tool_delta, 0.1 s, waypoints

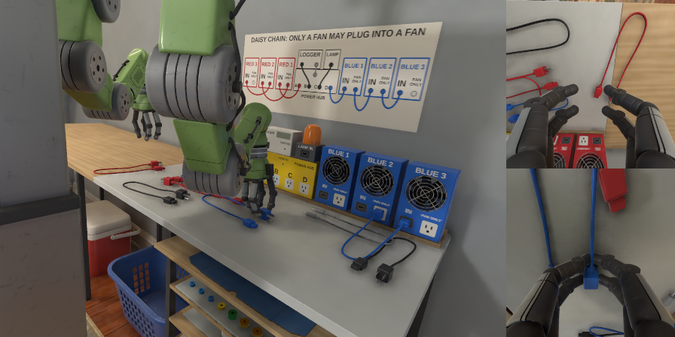R 46 323 768, 13 98 -12, 65 0 76, 0, tips 18 -3 146, 18 6 146, -18 17 146, -18 -17 146. L -375 192 1071, 6 100 6, -75 0 66, 37, tips 19 26 147, 18 -26 147, -18 -26 146, -18 26 147. Base. Camera 344, 2 26 97, 100 -9 0

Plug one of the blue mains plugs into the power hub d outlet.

R495502468500500499500t500513493i500480490m500480492r500520492 L500500500500500500501t500500500i500500500m500500500r500500500 B500500500
